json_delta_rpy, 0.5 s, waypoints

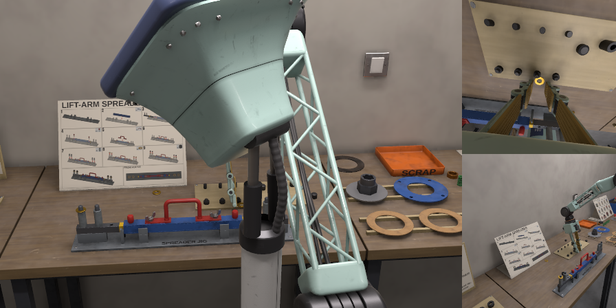R 740 -260 29, -33 18 -93, -47 -88 0, 34. Base. Camera -490 549 869, 77 -48 -42, -53 -85 0

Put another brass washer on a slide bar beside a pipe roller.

{"arm": {"position": {"x": -2.8, "y": -0.6, "z": 8.0}, "rotation": {"roll": -0.4, "pitch": 0.2, "yaw": 0.0}, "grip": 0.00}}
